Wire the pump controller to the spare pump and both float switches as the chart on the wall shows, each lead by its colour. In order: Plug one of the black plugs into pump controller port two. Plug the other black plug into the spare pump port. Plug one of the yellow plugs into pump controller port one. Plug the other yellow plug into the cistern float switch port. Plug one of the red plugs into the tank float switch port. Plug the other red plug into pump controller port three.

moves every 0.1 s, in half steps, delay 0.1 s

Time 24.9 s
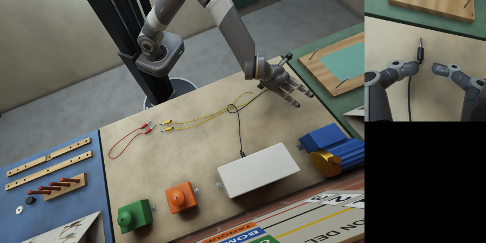C564 R590673372567571520541487410021t500477658i530625657m500521660r470622659e490574424

hold
hold
hold
R511514508499498498500
R522528515
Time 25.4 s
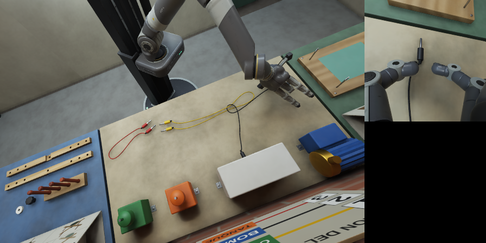C564 R590673372567571520541487410021t500477658i530625657m500521660r470622659e490574424

R529536518
R530534520
R521528513500500500500
R511524508
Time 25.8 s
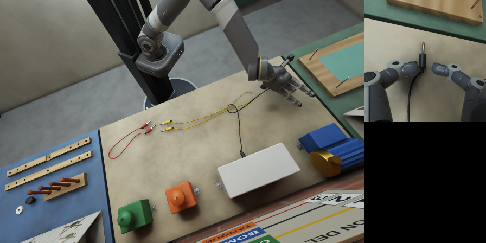C564 R596680375567571521542486410021t500477658i530625657m500521660r470622659e494578424

R503520501
R500520500
R500512500
hold
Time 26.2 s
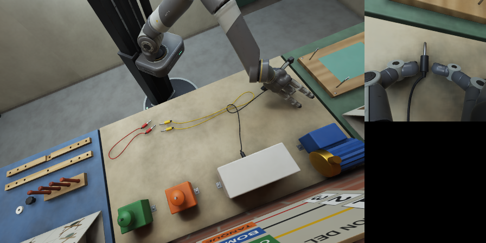C564 R597685376567571521542487410021t500477658i530625657m500521660r470622659e496581423

Rt500503500m500496500r500503497
Rt500504500m500495500
Rm500495500
Rt500504500m500495500r500503497
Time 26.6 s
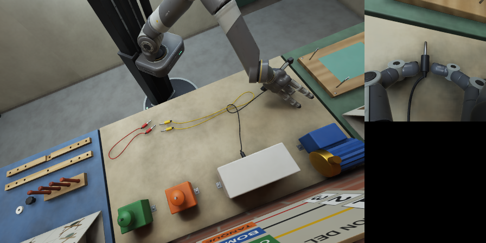C564 R597685376567571521542487410015t500479657i530625657m500518660r470622660e496581423

Rm500495500
Rt500503500m500495500
Rt500500499m500497498r500503497
Rt500505497i500496503m500491494r500500499
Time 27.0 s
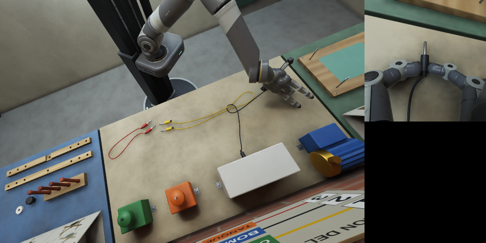C564 R597685376567571521542486410010t500481658i530625657m500514661r470621660e496581423

Rt500509495i500493506m500484490r500496503
Rt500510494i500493506m500483490r500493506
Rt500512494i500492506m500482490r500492506
Ri500492506r500493505
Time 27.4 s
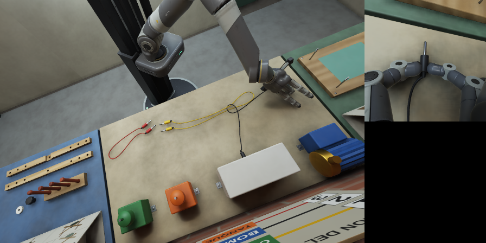C564 R597685376567571520542486410009t500481658i530619662m500513659r470617663e496580423

Ri500492506r500492505
Ri500492505r500492506
Ri500492505m500481489r500492505
R499502503i500493505r500492505
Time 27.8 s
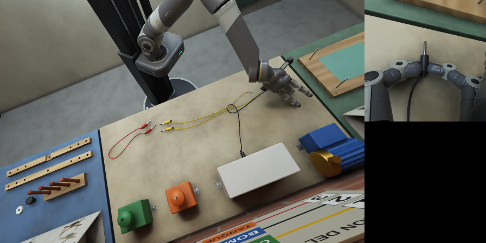C564 R597684376568571520542485411008t500482658i530610668m500514660r470615665e496580423

R501492502i500492504r500493505
R501476502i500495503r500492505
R500456500i500500499r500492505
R498446497503504501500t500509495i500498501m500486492e486482515
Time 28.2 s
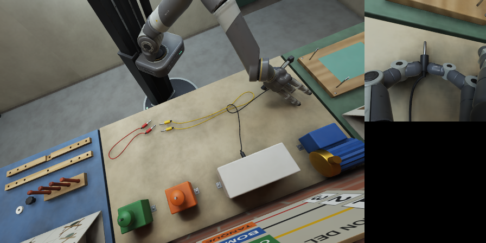C564 R597681376567571521542486410008t500482658i530600674m500513660r470607671e494578424

R499456487503516501500t500505497i500497501m500491495r500494503
R502472478503528501500t500506497i500495502m500490495
R501486469503534501500t500507496m500488494r500495502
R501496469501536502500t500508495i500496501m500487492r500496502
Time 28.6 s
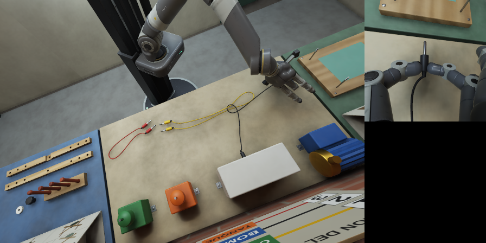C564 R597672373569571512528488405008t500482658i530597675m500513660r470600674e492575429

R502500471500536500500t500510494m500485491r500496502
R502500471500538500500t500511494m500483490r500496502
R501498469502538499500t500512493m500481489r500497501
R502500471502536499500
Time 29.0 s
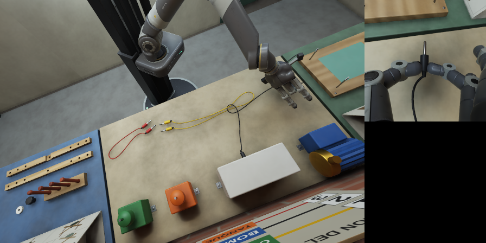C564 R598672365570571493501490401008t500482658i530594676m500513660r470596676e492574435

R502500471501536502500t500513493m500480488
R501498469501538502500e520514539
R504498470500538500500e524520542
R504500470500536500500e525524541
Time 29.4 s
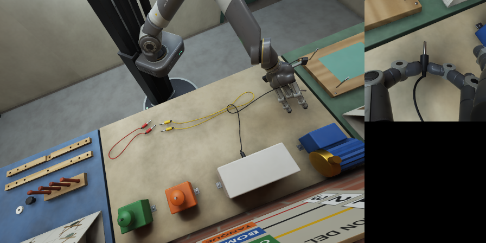C564 R598672359566572478476492403008t500482658i530594676m500513661r470594676e495576440

R504502470500536500500e532532544
R504500470502536499500e536542548
R504500470502538499500e543552552
R504500470500538500500e546562552
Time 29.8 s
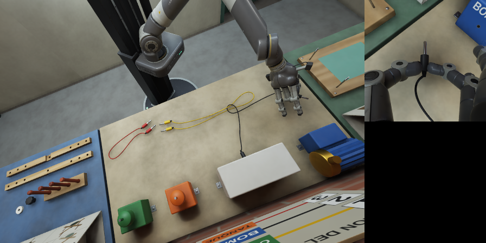C564 R598672351556572460448494415008t500482658i530594676m500513661r470594676e504586452

R504498470499536498500e546572550
R504500470499536498500e546580541
R504500470500536500500e544584530
R506500469502538499500
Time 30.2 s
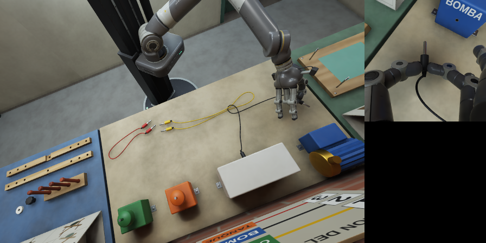C564 R599672345545572448428495430008t500482658i530594676m500513661r470594676e511598459

R506500469501538497500
R505500468499536498500
R505502465499534498500
R506506462501530497500
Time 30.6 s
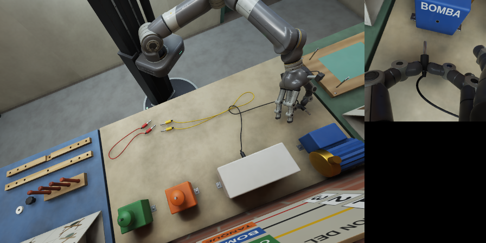C564 R600672338530573438412496453008t500482658i530594676m500513661r470594676e520616460

R510516460502518499500
R510520465500506500500
R506514478t500511493m500482489
Rt500508495i500499501m500488493r500499501
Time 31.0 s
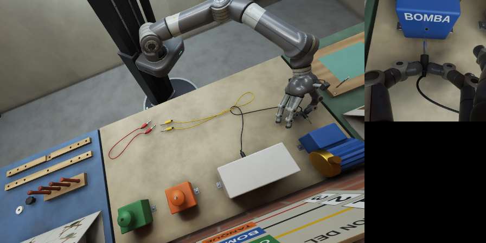C564 R601675329520573435406497467008t500482658i530594676m500513661r470595676e524626450

Rt500506496m500490495
Ri500500501r500499500
R501500497t500507496i500501500m500489494r500500499
R504498486503502501500t500508496m500487493r500501499
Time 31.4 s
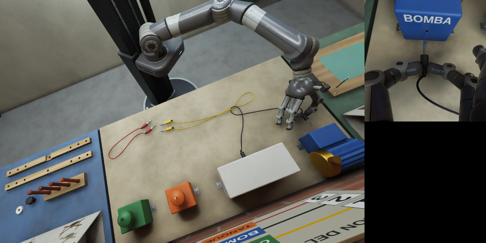C564 R602675329521573434406497467008t500482658i530594677m500513661r470593677e524626450

R504498475504502503500t500508495
R503500473
R505500481502500499500
R507500484
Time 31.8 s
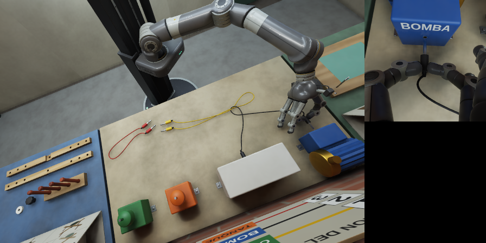C564 R602675324519574435405496468008t500482658i530595677m500513661r470595676e524627444

R505500484
R505500484
R505498488
R504498486
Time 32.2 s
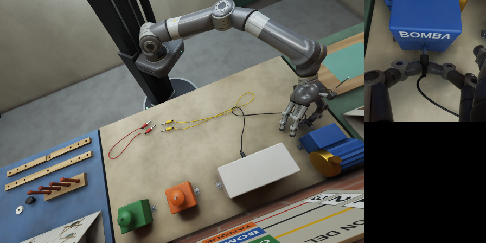C564 R604675321519574436405497468008t500482658i530595677m500513661r470595676e524627439

R504498486
R505500484t500510495m500484491
R504500482t500511494m500481489
R501500486t500513492m500479487
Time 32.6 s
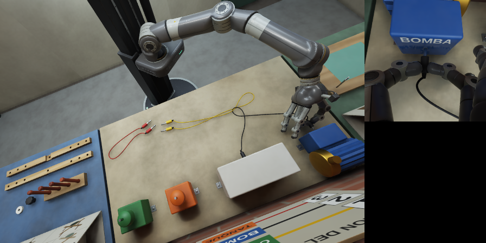C564 R605675318519574436405497468008t500482658i530595677m500514661r470595676e524628434

Rt500514492m500477485
Rt500516490m500475483
Rt500517490m500474482
hold
R498500497
R497500499t500513492m500479487
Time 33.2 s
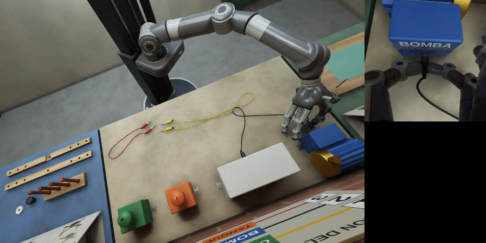C564 R605675318520574436405497468008t500483658i530595677m500514661r470595676e524628434

Rt500504497m500492496
Rt500499500m500501500
Rt500498500m500502500
Rt500496500m500504500
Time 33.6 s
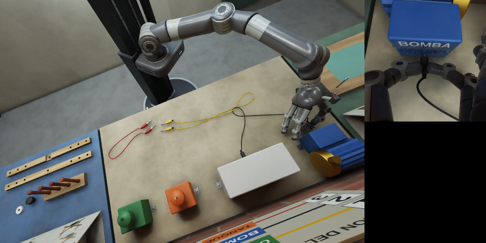C564 R605675318520574436405497468008t500482658i530595677m500514661r470595676e524628434

Rt500496500m500504500
hold
Rt500499500i500514493m500502499r500513493
R499502503t500501500i500517491r500520489
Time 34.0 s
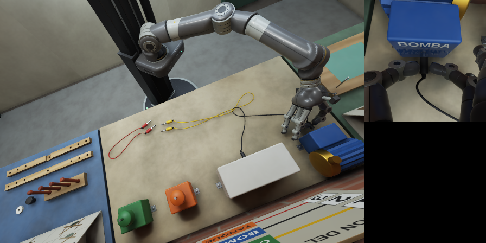C564 R605675317519574436405497468016t500478658i530595677m500518661r470595676e524628434

R496504514500498500500i500517490r500520488
R493506525t500505500i500520485m500495500r500520486
R492506527500498500500t500506500
R492508523m500495500
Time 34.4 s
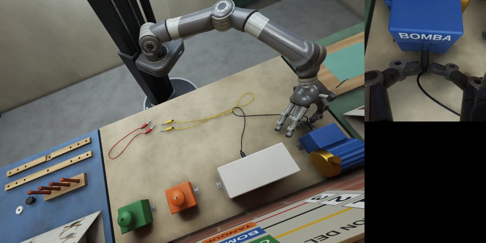C564 R604676322521574436406497466011t500482658i530621661m500515661r470622660e524627440

R492506511t500501499i500504497m500497498
Rt500505497i500497503m500491495r500497503
R501502493t500508494i500493506m500487492r500493506
R503502485t500501499i500500499m500499500r500501499
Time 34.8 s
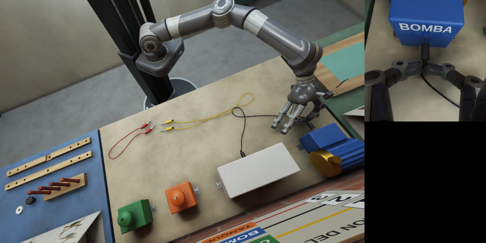C564 R603677323521574436406497466004t500483658i530623659m500511658r470623659e524626443

R507500480t500503498i500501499m500496499r500500499
R507498475t500503499i500498501m500495499r500496503
R507500471t500504499i500495504m500492497r500492506
R506500469498500501500i500493505m500491496r500492506
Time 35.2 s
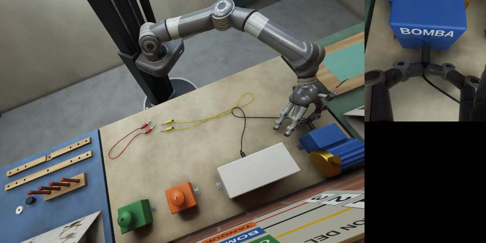C564 R604677321521574436406497466003t500485655i530616664m500512659r470619661e524627439

R504500475i500496503r500492506
Ri500497502m500492497r500492505
Rr500492505
Rr500492505
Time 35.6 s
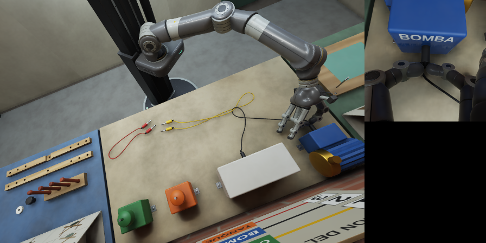C564 R605677319520574436406497466003t500486655i530607671m500512659r470608669e524628436

R500498484r500493504
R498498492t500500501i500505496m500496498r500501499
R496496500t500495502i500513490m500504500r500513491
R492488514t500492502i500512491m500509501r500516489
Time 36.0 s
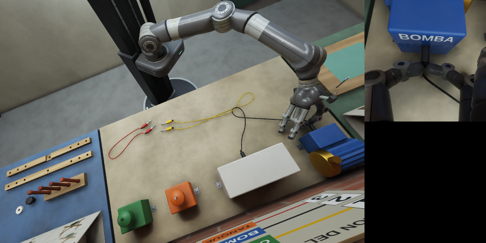C564 R604677319520574436406497466004t500484656i530607671m500511659r470607670e524628437

R485476531499500503500t500492502i500519484m500511502r500515490
R480464550498500508500t500493501m500508501r500510493e498486554
R473458559496504514500t500497501m500503501r500507495
R448466550498514513500t500499500
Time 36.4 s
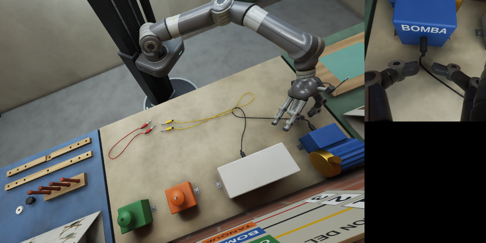C564 R601671327517574435406493467021t500477658i530619662m500521660r470623659e524625445

R422478532498524508500i500505496
R404492513500532504500i500505496r500502498
R399502500502536503500i500505496
R396504494502538503500i500502498
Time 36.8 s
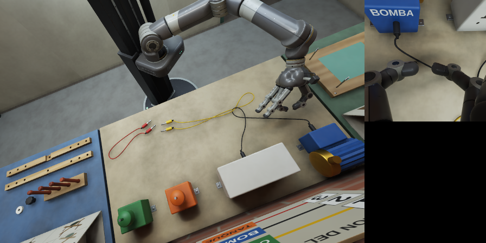C564 R583667333502574432402488484021t500477658i530623658m500521660r470623659e522623458

R396504494501538502500
R396506494501538502500e503522510
R398506493501538502500
R398506493501538502500
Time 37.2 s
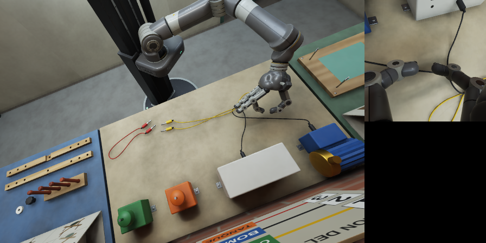C564 R560669332484574435401488511021t500477658i530625657m500521660r470623659e522626462

R396504494501538502500
R395506493501538502500
R395506493501538502500
R395506493501538502500
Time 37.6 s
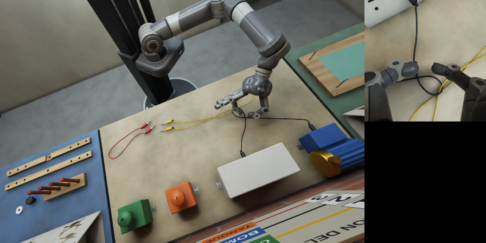C564 R537670331467575442408488538021t500477658i530625657m500521660r470623659e523628463

R396504494503538501500
R398504493503538501500
R397504492501538502500
R395506493501538502500
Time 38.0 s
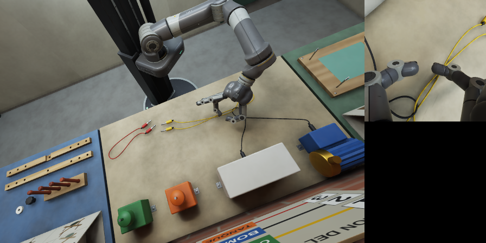C564 R513671330452575455422488562021t500477658i530625657m500521660r470623659e524629458

R395506493500538500500
R397506492500536500500
R398506493503536501500
R395504493503536501500
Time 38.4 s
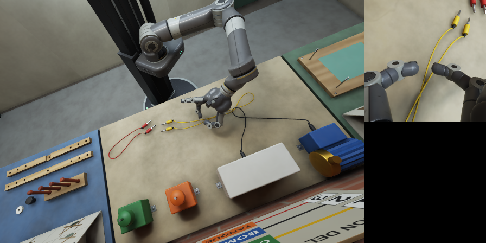C564 R490672329442576470442488581021t500477658i530625657m500521660r470623659e525631450

R397504492500536500500
R407504493500532500500
R416504494501530502500
R436502497500522500500
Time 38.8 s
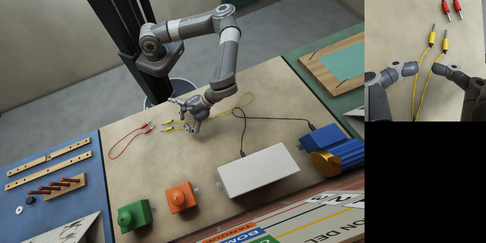C564 R466673328436576488468487594021t500477658i530625657m500521660r470623659e524631433

R458502498500514500500
R479500500
R493500499501502502500
hold
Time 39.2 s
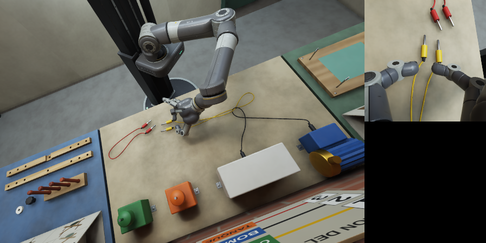C564 R460673328435576492474487596021t500477658i530625657m500521660r470623659e524631430

hold
R486512496
R474524494
R464532493
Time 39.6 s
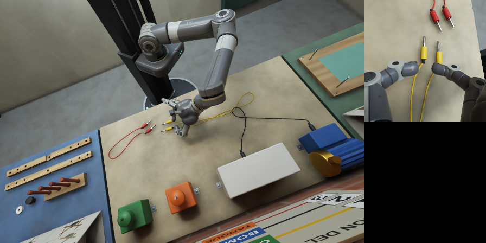C564 R457676327435576493474487596021t500477658i530625657m500521660r470623659e524632428

R465532495500498500500
R475528496
R487524498497498499500
R497522499
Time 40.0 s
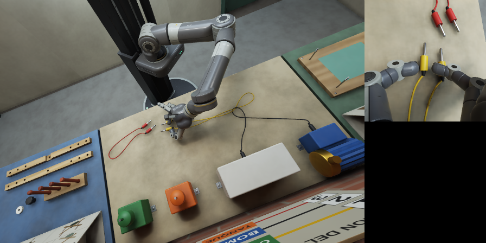C564 R452682326435576492473487595021t500477658i530625657m500521660r470623659e524635426

R501518502500500500500
R500510500
hold
hold
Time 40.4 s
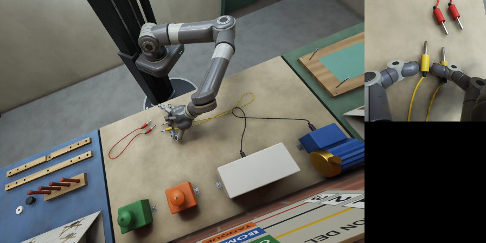C564 R451684326435576492473487595021t500477658i530625657m500520660r470623659e524637426

Rt500504500m500496500r500502498
Rt500505500
Rm500496500
Rt500504500m500496501
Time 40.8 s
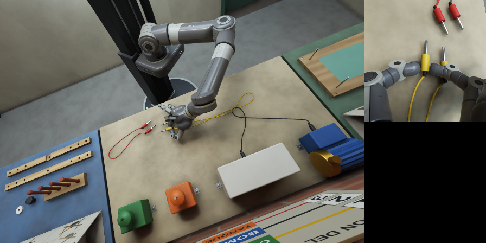C564 R452685326435576492473487595013t500480658i530625657m500517659r470622659e524637426

Rt500503500m500496501
Rt500503500m500496501
Rt500499500m500501501
Rt500503498i500497503m500494497r500501499
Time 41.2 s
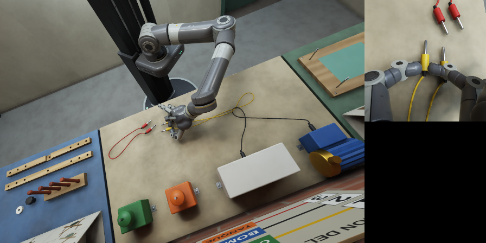C564 R452685326435576492473487595009t500482658i530625657m500514660r470622659e524637426

Rt500507495i500493506m500487492r500497502
Rt500511493i500493506m500482489r500493505
Ri500492506r500492506
Rt500512494i500492506r500494504
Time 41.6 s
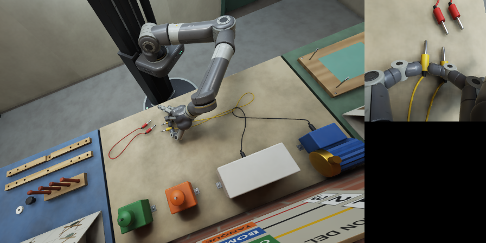C564 R452685326435576492473487595009t500482658i530619662m500514659r470615665e524637426

Ri500492506m500481490r500495504
Ri500492505r500495504
Rt500511493i500492505m500481489
Ri500492505r500495503
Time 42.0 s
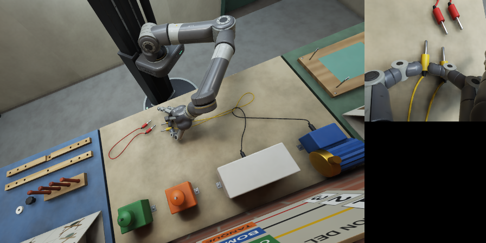C564 R452684326435576493473486595008t500483658i530609669m500514660r470613667e524636426

R499502498i500492505
R499492498i500492504
R500476500i500495502r500492505
R503456501i500497501r500492505
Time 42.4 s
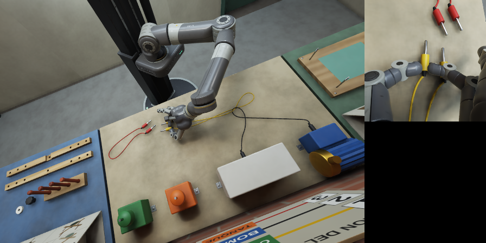C564 R451683326435576493473486595008t500483658i530600674m500514660r470610669e524636426

R507446501497496499500t500508495i500496502m500486492r500492505
R529456498500484500500t500505497i500495502m500491496r500493504
R554472495501472502500
R570486495501468502500i500498501m500491495r500498501
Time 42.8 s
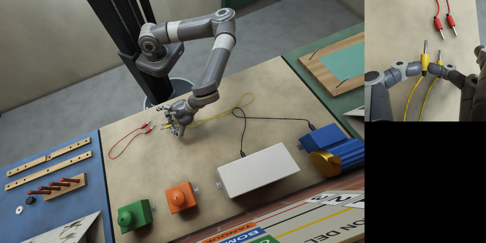C564 R456673326436576487465487593008t500483658i530595676m500514660r470601674e524630429

R572496494501466502500t500506496m500489494r500498500
R572500494503464501500t500507495i500501500m500487492
R572500494502464499500t500506496m500489494r500498501
R570500495500464500500t500507496m500487493r500496502
